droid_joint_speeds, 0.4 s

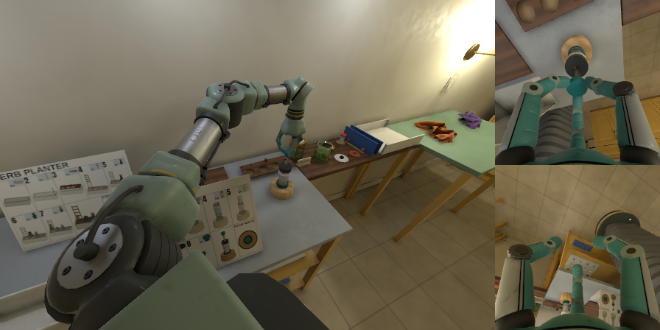R joints 123 -12 132 83 28 77 -43, 545 -350 299, 0 0 -100, -88 48 0, 55, tips 0 -36 147, 31 18 147, -31 18 147. L joints 101 35 -110 53 -106 103 -30, 628 352 250, -1 -2 -100, 97 -24 -1, 26, tips 0 20 145, 18 -11 145, -19 -10 145. Torso joints 487. Base. Head 44 40. Camera 86 60 672, 54 54 -64, 70 -71 0

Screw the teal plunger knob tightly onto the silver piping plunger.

[-0.01, 0.00, 0.00, -0.01, 0.00, 0.01, 0.01, 0.61, 0.000, 0.000, 0.000, 0.000, 0.000, 0.000, 0.000, 0.000, 0.000, 0.00, -0.01, -0.05, 0.01, 0.06, -0.07, -1.16, 0.92, 0.000, -0.009, -0.006, -0.011, 0.007, -0.009, 0.010, 0.008, -0.011, 0.000, 0.000, 0.000, 0.000, 0.00, 0.00]
